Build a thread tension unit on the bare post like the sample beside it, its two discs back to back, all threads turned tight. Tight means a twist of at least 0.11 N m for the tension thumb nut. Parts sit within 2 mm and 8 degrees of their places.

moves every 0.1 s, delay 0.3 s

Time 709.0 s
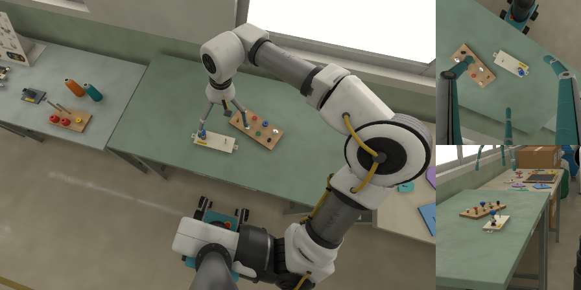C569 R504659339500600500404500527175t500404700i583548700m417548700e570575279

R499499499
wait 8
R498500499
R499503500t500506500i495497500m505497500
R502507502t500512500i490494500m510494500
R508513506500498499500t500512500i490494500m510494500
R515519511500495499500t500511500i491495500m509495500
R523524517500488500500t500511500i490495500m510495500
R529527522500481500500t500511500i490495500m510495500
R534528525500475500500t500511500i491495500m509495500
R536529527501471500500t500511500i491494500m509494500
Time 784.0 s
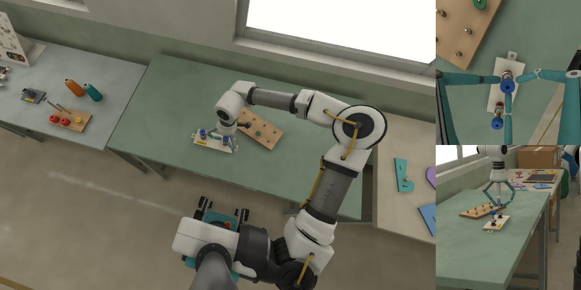C569 R511713339500600500455500411034t500477668i520511667m480512668e584605302

R499500499500419500500
R498500500500419500500e508522506
R498499500500420500500
R499499499500420499500
R499499499501419500500
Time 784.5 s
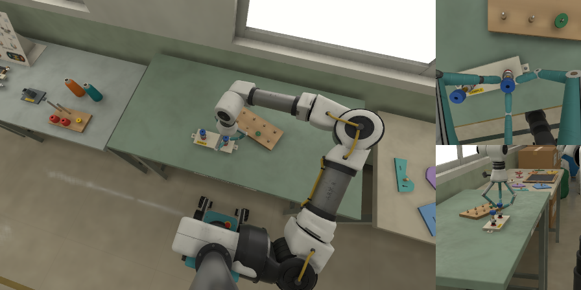C569 R511713339500600500557500418034t500477668i520511667m480512668e589614305

R499499499501419500500e507517503
R499499499500419500500
R498499499500419500500
R499500499500419499500
R499499500500419500500e506517503
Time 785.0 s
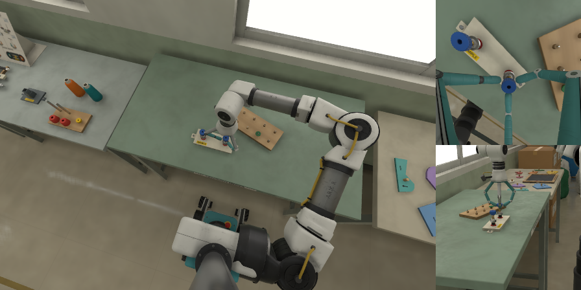C569 R511713339500600500600500510034t500477668i520511667m480512668e592622307

R499499500500420500500
R499499500500420500500
R499499499500419500500e503513502
R499499500501419500500
R498499499501423500500t500503500i498499500m503498500
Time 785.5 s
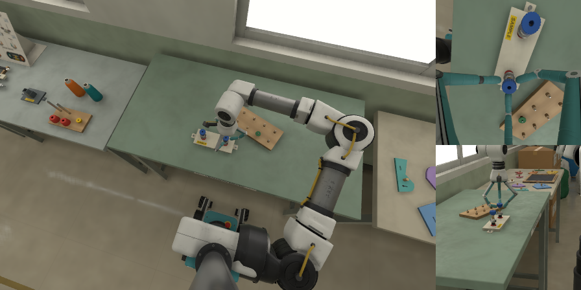C569 R511713339500600500540500592034t500477668i520511667m480512668e593628308

R498499499500443500500t500505500i496498500m505497500
R498499499500471499500t500505500
R499499499500510499500t500505499i496498500m500500499e500496499
R498500499500544499500t500501499i499500500m502500499
R498499499500567500500t500503498i497498498m505498497
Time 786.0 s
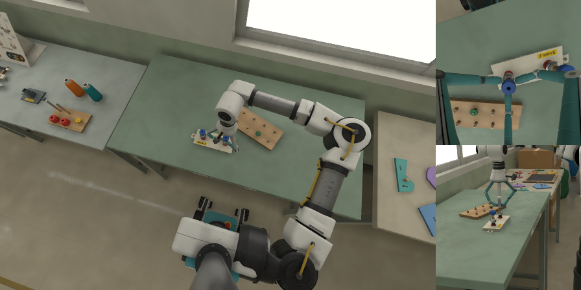C569 R511713339499600500448500585027t500481668i518510667m482510668e594632309

R498499500500578500500t500504497i495497497m508495496e499489498
R499499500500582500500
R499499499500584500500i494498497m507494496
R499499499500584500500t500505498i492498497e499485496
R499499499500585500500m507494496
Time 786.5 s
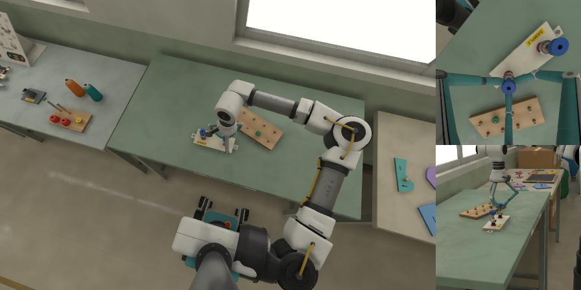C569 R511713339500600500507500600024t500483667i517508667m483510667e594630309

R499499499500585500500
R499499499500585500500
R500499498500584500500i492499497e497482495
R500499498500584500500
R499499498500584500500
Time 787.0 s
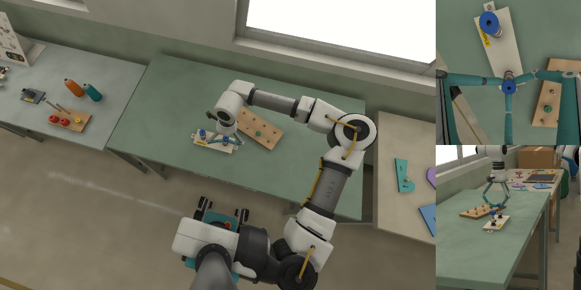C569 R511713339500600500593500538023t500483667i517508667m484510667e592624307

R499499498500584500500
R499499498500584500500e492480495
R499499497500584500500
R499499497500585500500
R499499497500585500500
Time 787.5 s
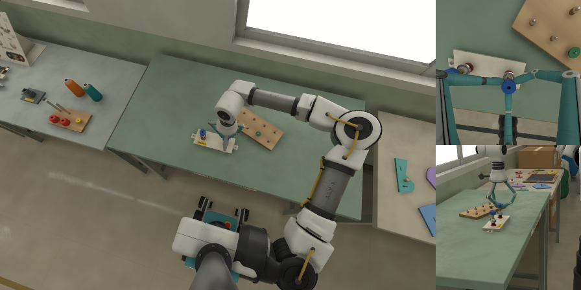C569 R511713339500600500575500434023t500483667i516508667m484509667e590618305

R499499497500585500500e487476493
R498499497500584499500
R498499497500584499500
R498499498500584500500
R498499498500584500500
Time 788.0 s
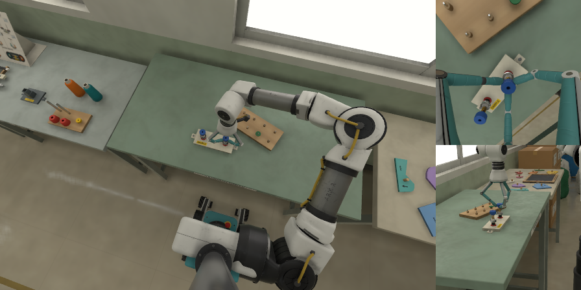C569 R511713339499600500474500404023t500483667i516508667m483509667e587609303

R498499498500584500500t500506497i492500497e479472489
R498499498500585500500
R498499499500581500500t500504498i494500498m506496498
R498499499500561500500t500501499i499499499m503499499
R498499499500537500500t500499500i501499500m501500500
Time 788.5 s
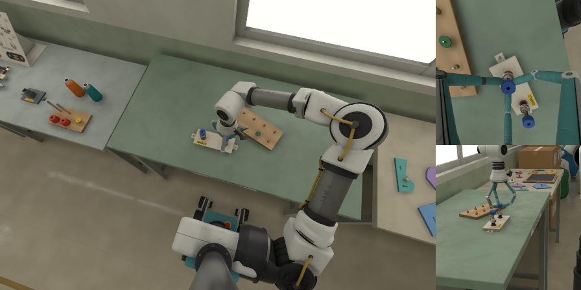C569 R511714339500600500402500480023t500483667i515509667m483509667e580599300

Rt500498500i502500500m500501500
Rt500498500i502501500m499501500
Rt500498500i502502500m498501499
Rt500497500i503502500m497501499
hold
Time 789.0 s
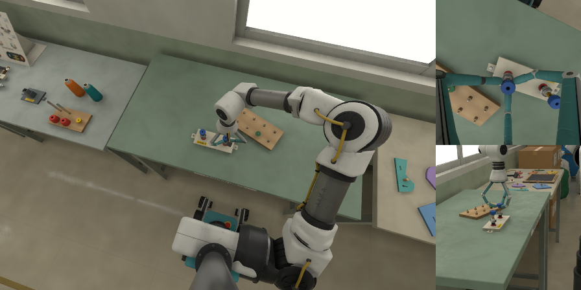C569 R511713339500600500410500544027t500481667i517509667m481510668e573592297

Rt500498500
R499499500501496500500i501501500m501500500
R499499500501475500500
R499499499500451500500m501500500
R499499499500432500500
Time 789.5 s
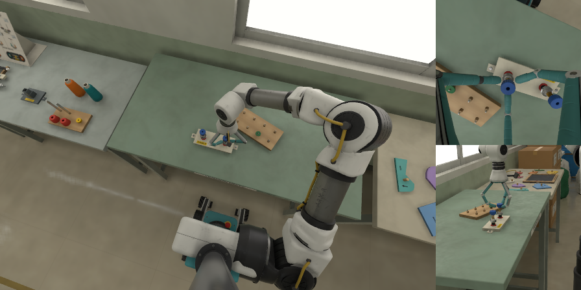C569 R511713339500600500410500544034t500477667i520511667m478511667e573592297

R499499499500422499500
R499499500500418499500
R499499500501417499500
R499499500500416500500
R499499500500416500500e518526508
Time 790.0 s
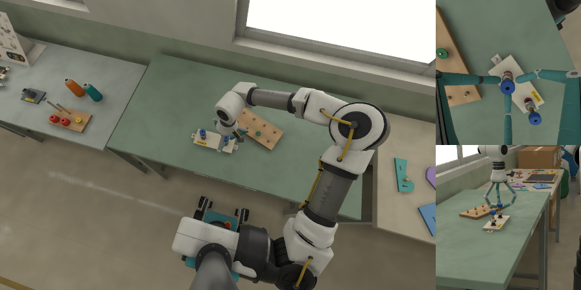C569 R511713339500600500403500476034t500477667i520511667m480511667e579598299

R499499499500416500500
R499499499501416500500
R499499499501416500500
R499499499501416500500e511523506
R499499499500416499500
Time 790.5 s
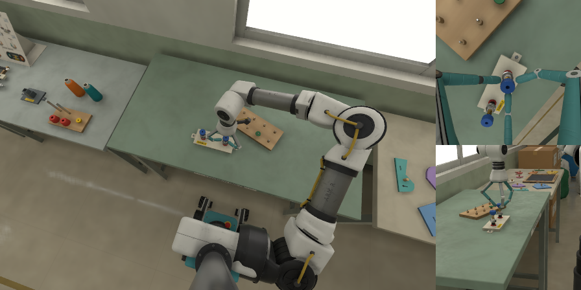C569 R511713339500600500478500402034t500477667i520511667m480511667e586608303

R498499499500416499500
R498500499500416499500
R499500500500416500500e508520504
R499499500500416500500
R499499500500416500500
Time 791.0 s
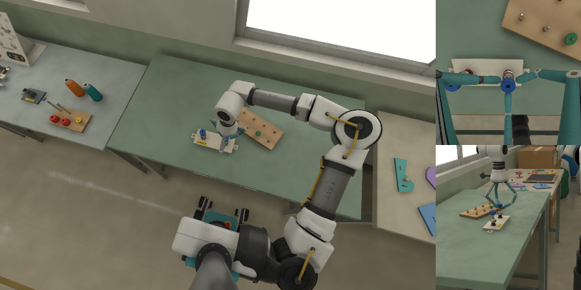C569 R511713339500600500578500437034t500477667i520511667m480511667e590617306

R498499499500416500500
R499500499500416500500e506518503
R499499499500416500500
R499499499500416500500
R499499499500416500500e504514502
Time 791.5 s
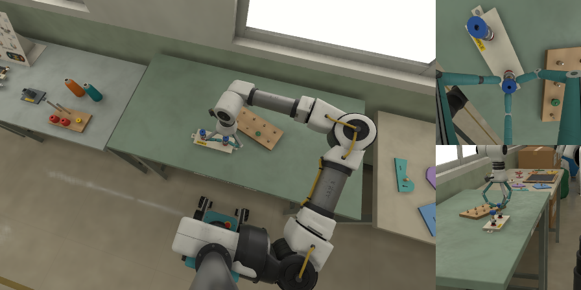C569 R511713339500600500591500541034t500477667i520511667m480511667e592624307

R499499500500416500500
R499499500501416500500
R498499499500420500500t500502500i498499500m502499500e503510501
R499499499500441500500t500505500i496498500m504498500
R498499499500469500500
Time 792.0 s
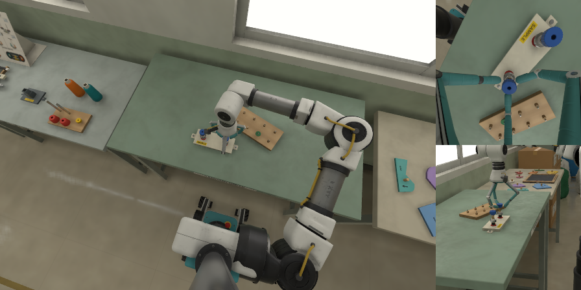C569 R511713339500600500504500600034t500477667i520511667m480511667e594630308

R498499500500509500500t500504500i496498500m504498500
R498499499500543500500t500500501i500500501m501501500
R498499499500567499500t500502499i497499499m504499499
R499499499500578499500t500504497i495498497m505497497
R499500499500582500500i494498497m505495497
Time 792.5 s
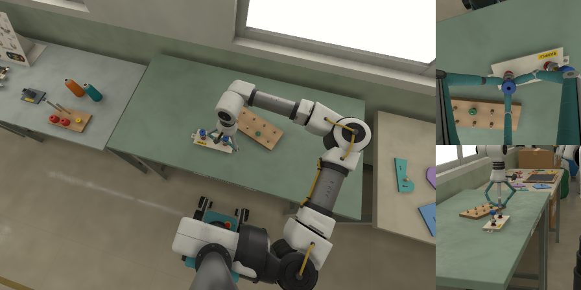C569 R511713339499600500454500589025t500482667i517509667m482509667e594632309

R499499499500584500500t500504498i494498497m506495497
R499499499500584500500t500504498i493497497m506495497e499484496
R499499499500585500500
R499499499500585500500t500504498
R500499499500585500500i492498497e497481495
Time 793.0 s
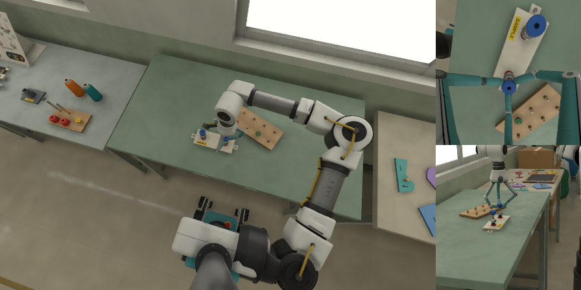C569 R511713339500600500552500586024t500483666i517509667m484510667e593629308

R500499498500584500500
R500499498500584500500i492498496m505495497
R499499498500584500500
R499499498500584500500
R499499497500584500500e492480495
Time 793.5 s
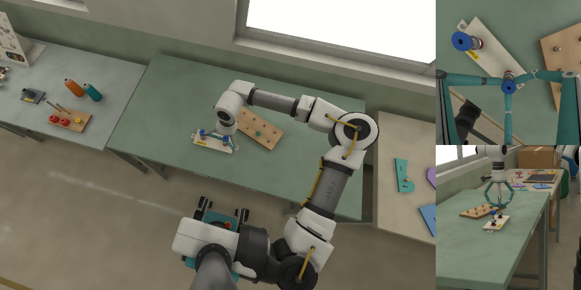C569 R511713339500600500600500491023t500483666i517508667m484509667e592622306

R499499497501585500500
R498499497501585500500
R498499497500585500500
R498499497500584500500e488478494
R498499498500584500500
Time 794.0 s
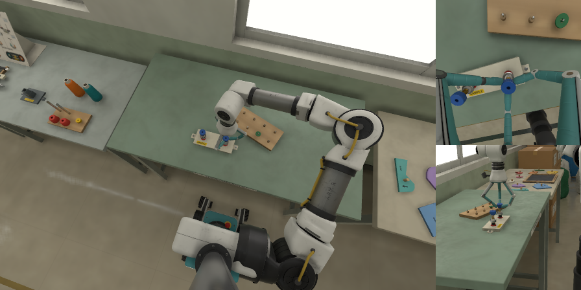C569 R511713339500600500536500407023t500482666i516508666m483508667e589615305

R498498498500584500500
R498498498500584500500e483473491
R498499498500584500500
R498499498500584500500
R498499499500585500500i494499498
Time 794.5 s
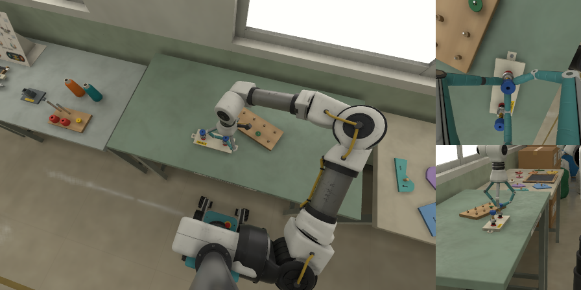C569 R511714339500600500433500426023t500482666i516508666m483508667e585606302

R498499499500581500500t500504498i496499498m505497497
R498498499500561500500t500501499i499499499m502499499
R498499499500537500500t500499500i501500500m500500501
Rt500498500m499500500
R499499499t500498500i502501500m499501500
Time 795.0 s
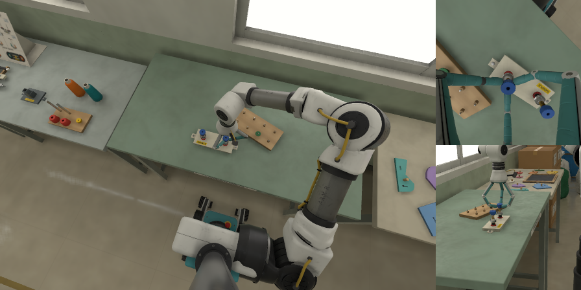C569 R511714339500600500403500526024t500482666i515509666m482508667e577596299

Rt500498500i502502500m498501500
Rt500498500m498501500
hold
Rt500499500i501501500
R499499500500496500500t500499501i502501501m500501500
R499499499500477500500
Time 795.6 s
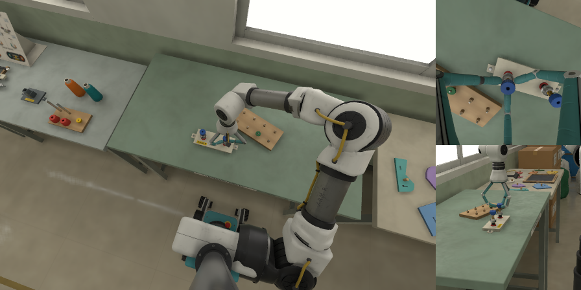C569 R511714339500600500412500547031t500478667i518510667m479510667e574593298

R499499499500454500500t500499501m501502500
R499499499500436500500
R499499500500427500500
R499499500501424500500e519524509
R499499500501422500500
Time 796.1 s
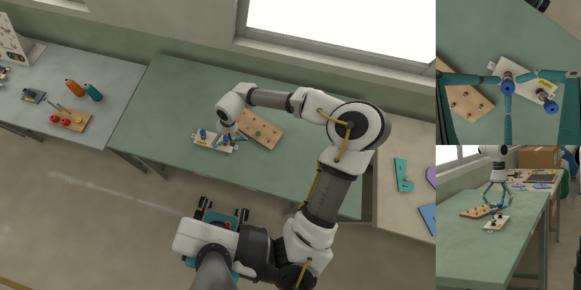C569 R511714339500600500402500522033t500477668i520511667m480511667e576595298

R499499500501421499500
R499499500501421499500
R499499500500421499500
R499500499500422500500
R499499499500422500500e512522506
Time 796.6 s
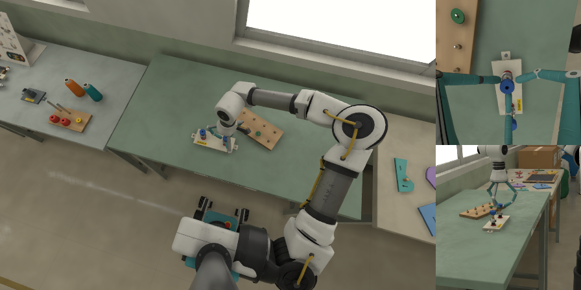C569 R511713339500600500430500429033t500477668i520511667m480512667e584604302

R499499499500422500500
R498499499501421500500
R498500499501421500500
R499500500501421500500
R499499499500421499500e508518504
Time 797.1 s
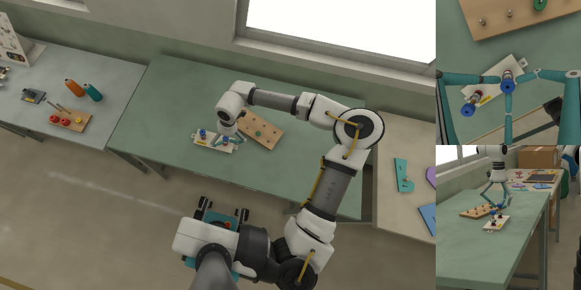C569 R511713339500600500525500403033t500477668i520511667m480512667e588613305

R499499499500421499500
R498499499500421499500
R499500499500421500500
R499499500500422500500e507515502
R499499500500422500500
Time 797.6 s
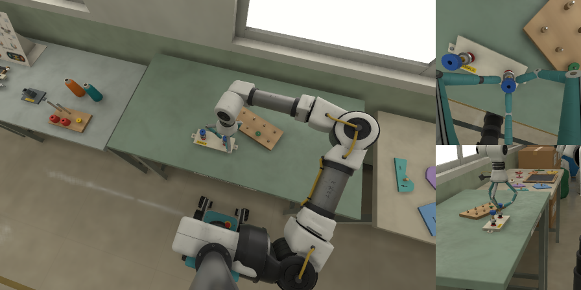C569 R511714339500600500596500473033t500477668i520511667m480512667e591621307

R499499500500422500500
R499499499500421500500
R499499500500421500500
R499499499500421500500e503513502
R498499499501421500500
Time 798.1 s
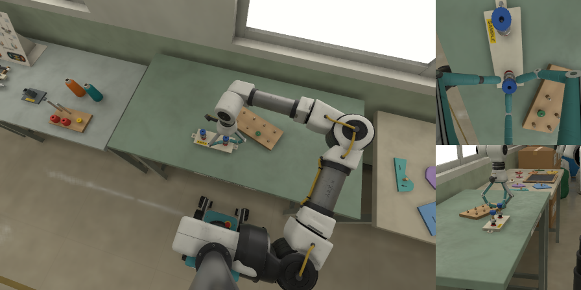C569 R511714340500600500572500569033t500477668i520511667m480512667e593627309

R498499499500421500500
R499499499500425500500t500503500i497499500m502498500
R499499499500445499500t500505500i496498500m504497500e501507501
R499499499500472500500t500505500i496498500
R498499499500511500500t500505500i496498500m501500500
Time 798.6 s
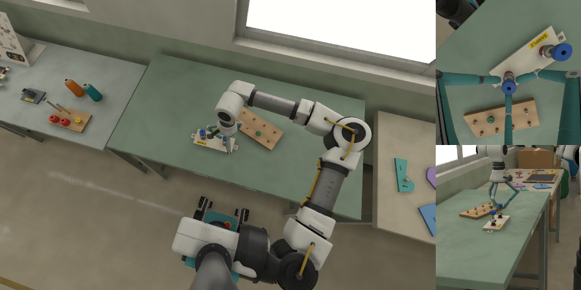C569 R511713339500600500477500597033t500477668i520511667m480512667e594632308

R498500499500544500500t500501499i498499499m502499499
R498500499500567500500t500503497i496497497m506497497e500491498
R499499500500578499500i495498497
R499499499500582500500t500503498
R499499499500583500500t500503498i494498497m506496497e498485496
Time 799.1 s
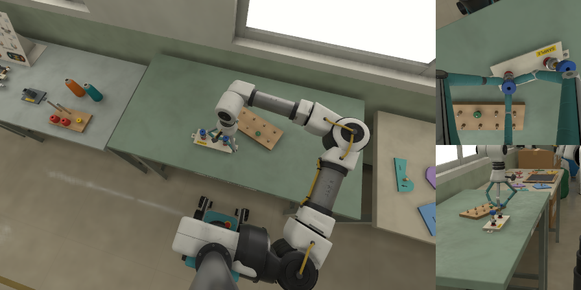C569 R511714339499600500468500595025t500482668i517509668m482510668e594634309

R499499499500584500500t500504498i493498497
R499499499500584500500i492497496
R499498499500585500500m506496497
R499498499500585500500e498484496
R500498498500585500500
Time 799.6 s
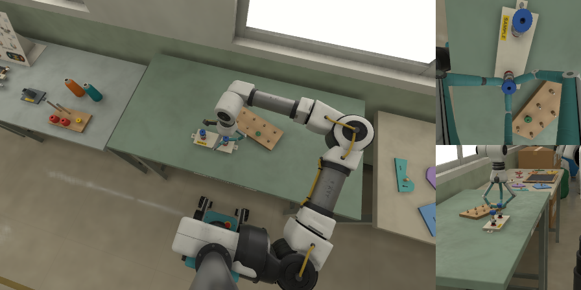C569 R511714339500600500568500574024t500483666i517509667m484509667e593628308

R499499498500584500500
R499499498500584500500
R499499498500584500500e495481495
R499498498500585500500
R499498498501585500500
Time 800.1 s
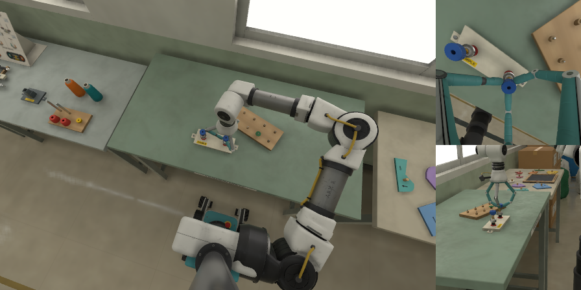C569 R511714339500600500596500472023t500483666i517508667m484509667e592622307

R499498498500585500500i492499497
R499499498500584500500e491477493
R498499498500584500500
R498498497500584500500
R498498497500584500500
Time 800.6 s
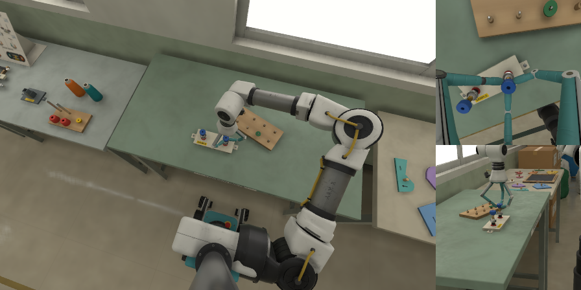C569 R511714339500600500517500401023t500482666i516508667m484508667e589615305

R498499498500584500500
R498499498500585500500
R498499498500585500500e480474491
R498498498500585500500
R498499498500580500500t500504499i495499498m505498498
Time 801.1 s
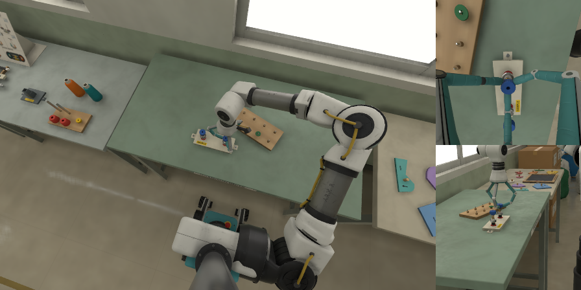C569 R511714339500600500419500441023t500482666i516508667m483508667e584605302

R498499499500560500500t500501499i498500499m502499499
R498499499500537500500t500499500i501500500m501500500
Rt500498500m499500500
Rt500498500i502501500m499501500
Rt500498500i502502500m498501500
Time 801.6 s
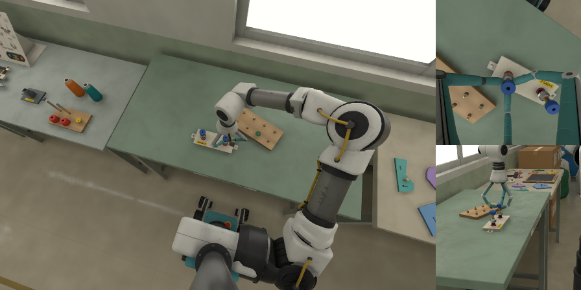C569 R511714339500600500407500536024t500482667i516509667m482508667e577595299

Rt500497500i502502500m498501500
Rt500498500
Ri502501500m499501500
R499499499500496500500m500501500
R499499499500477500500t500499501m500501500
R499499499500454500500
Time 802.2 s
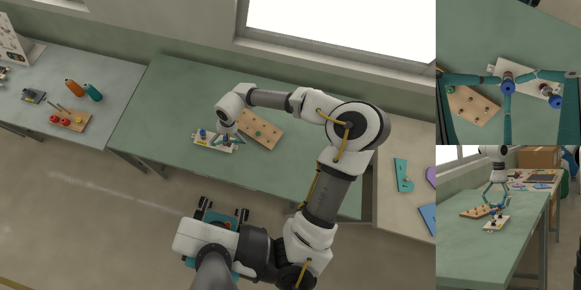C569 R511714339500600500411500545032t500478667i519510667m479510668e575594298

R499499500500436500500m500501500
R499499500500427499500
R499499500501424499500
R499499500501422499500e517523508
R499499499501422500500
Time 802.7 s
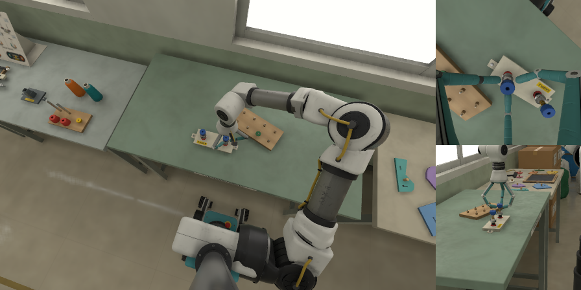C569 R511714339499600500401499511034t500477668i520511667m479511668e579598300

R499499499500421500500
R499499499500421500500
R499499500500421499500
R499499500500422499500e511522506
R498499499500422499500
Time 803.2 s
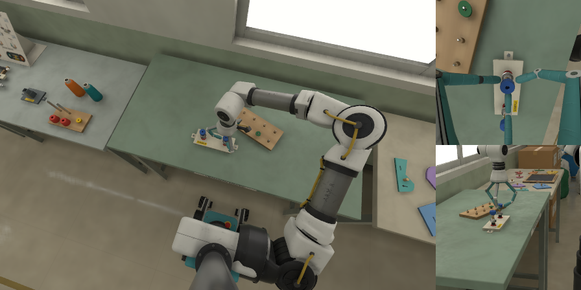C569 R511714339500600500439500421034t500477668i520511667m479512668e586607303

R498499499500421500500
R499499499500421500500e509519504
R499499499500421500500
R499499499501421500500
R499499499500421500500
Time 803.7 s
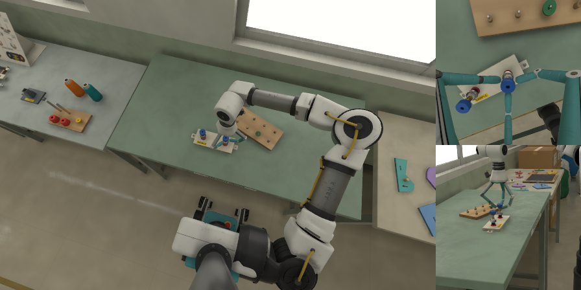C569 R511714339500600500537500407034t500477668i520511667m479512668e589616305

R499499500500421500500e507517503
R499499500500422500500
R499499500500422500500
R498499499500422500500
R499500499500421500500e505515503
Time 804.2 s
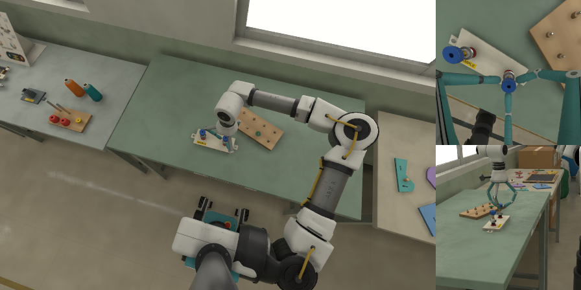C569 R511714339500600500599500485034t500477668i520511667m479512668e592623307

R499500499501421500500
R499499499501421500500
R499499499500421500500
R499499499500421499500e502512502
R498499499500421499500
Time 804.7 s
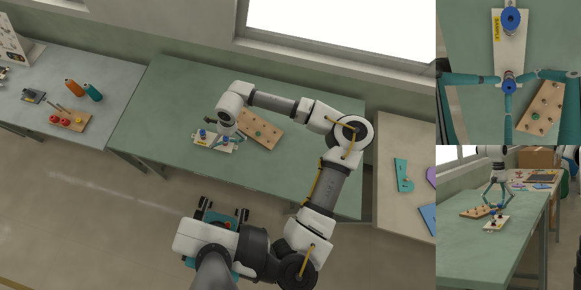C569 R511714339500600500563500578034t500477668i520511667m479512668e593628308

R498499500500425499500t500503500i498499501m503499500
R498499500500445500500t500505500i496498501m505498500
R499500499500472500500t500505500
R499500499500510500500t500505500i495498500m500499500e501498499
R498499499500542500500t500501499i498499499m502499499
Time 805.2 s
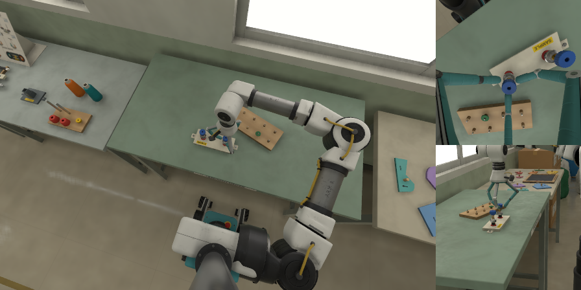C569 R511714339500600500465500594033t500477668i520511667m480511668e594633309

R498499499500564500500t500503497i495498497m505497497
R499499499500574500500i495498496m507496496e499489498
R499499499500578500500m506496497
R499498499500579500500t500503498i494498497m506496497
R499498499500580500500t500504498i493497497m506496497e499488497
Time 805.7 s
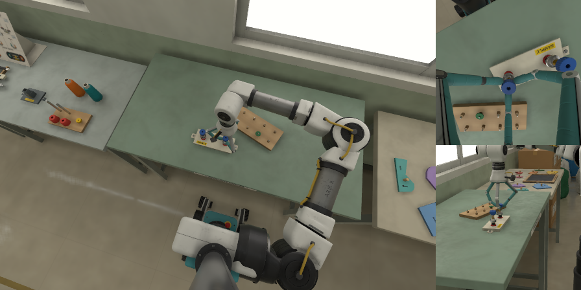C569 R511714339500600500474500596025t500482667i516509668m483510667e594633309

R499498499500580500500m507496497
R499498499500580500500e499484496
R499499499500580500500i492498496
R499499499500580500500m506495497
R499498498500581500500
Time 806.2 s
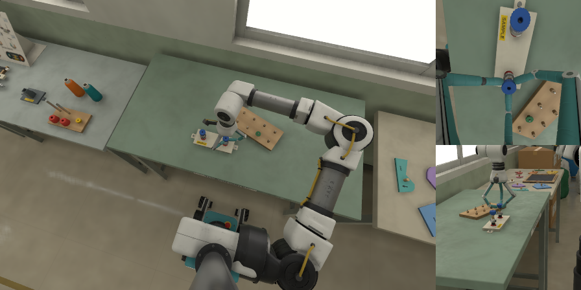C569 R511714339500600500569500572024t500483666i517508667m484510667e593628308

R499498498501581500500e496484496
R499498498501580500500
R499498498500580500500e495481495
R499498498500580500500
R499499498500580500500
